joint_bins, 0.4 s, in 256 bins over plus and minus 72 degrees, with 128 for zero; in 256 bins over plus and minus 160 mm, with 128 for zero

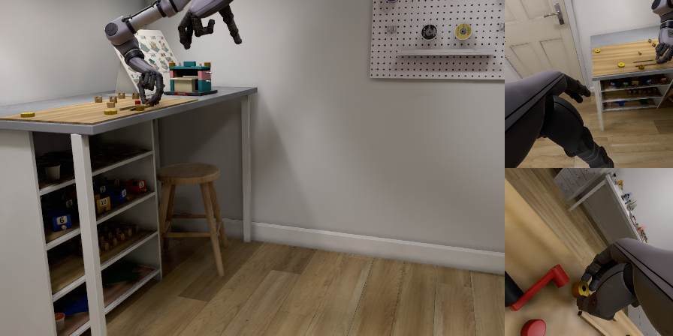R joints 17 11 45 39 -96 -170, 337 -291 827, 13 29 -95, -87 49 3, 18, tips 15 29 124, 22 65 125, 5 59 124, -11 40 61, -27 38 55. L joints -55 15 135 38 -46 -7, 160 200 1010, -12 -41 -90, -98 22 3, 96, tips 15 10 124, 26 -104 125, 5 -104 126, -11 -40 66, -27 -38 59. Torso joints 774. Base. Camera 243 1353 998, -14 -96 -24, -99 15 -1

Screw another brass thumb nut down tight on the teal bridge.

118 134 159 136 112 146 6 128 130 128 128 126 128 128 127 128 128 129 126 128 129 126 128 128 128 128 128 128 255 128 128 128 128 128 128 128 128 128 128 128 128 128 128 128 128 128 128 128
